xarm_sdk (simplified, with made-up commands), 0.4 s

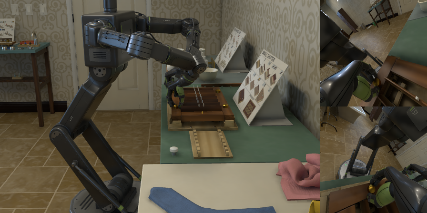R 376 -156 66, -1 1 -100, -89 46 1, 27, tips 15 26 124, 24 67 125, 6 68 125, -10 40 66, -21 40 59. L 309 88 67, -2 0 -100, 97 -26 -2, 22, tips 13 -27 123, 24 -68 126, 7 -60 123, -10 -43 56, -22 -42 51. Base. Camera 766 -1799 588, -26 92 -30, 96 27 -2
right.set_servo_cartesian([376.5, -156.1, 65.9, 179.4, 0.1, -117.4])
right.set_gripper_position(237)
right.move_thumb(15.1, 25.9, 124.2)
right.move_index(23.8, 67.4, 125.1)
right.move_middle(6.4, 67.9, 125.0)
right.move_ring(-9.7, 40.3, 66.0)
right.move_little(-20.9, 39.6, 59.3)
left.set_servo_cartesian([308.8, 88.5, 67.1, -178.9, 0.1, 75.1])
left.set_gripper_position(192)
left.move_thumb(12.5, -27.4, 122.9)
left.move_index(23.6, -68.0, 125.7)
left.move_middle(6.7, -60.1, 122.6)
left.move_ring(-9.8, -42.8, 55.9)
left.move_little(-22.1, -42.2, 50.7)
base.move(0.0, 0.0, 0.0)

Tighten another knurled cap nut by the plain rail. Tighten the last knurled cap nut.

right.set_servo_cartesian([376.6, -155.9, 65.8, 179.3, 0.0, -117.5])
right.set_gripper_position(162)
right.move_thumb(15.2, 29.9, 124.2)
right.move_index(23.8, 63.4, 125.1)
right.move_middle(6.4, 63.0, 125.0)
right.move_ring(-9.7, 40.3, 66.2)
right.move_little(-20.7, 39.6, 59.3)
left.set_servo_cartesian([309.2, 89.0, 66.8, -178.9, 0.1, 75.1])
left.set_gripper_position(199)
left.move_thumb(15.7, -25.4, 125.0)
left.move_index(23.6, -62.0, 125.7)
left.move_middle(6.7, -64.6, 125.5)
left.move_ring(-9.8, -39.8, 65.9)
left.move_little(-21.1, -39.2, 59.7)
